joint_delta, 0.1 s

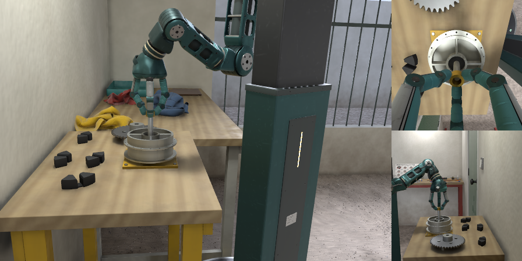R joints -94 -3 122 -35 -97 -128, 119 297 146, 0 -1 -100, -86 -51 1, 20, tips 0 -19 152, 16 9 152, -16 9 152. Torso joints 811. Base. Camera -690 750 346, 77 -58 -27, -60 -80 3

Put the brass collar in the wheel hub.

R500490469502534524485t500504499i494497498m506497498 B500500500
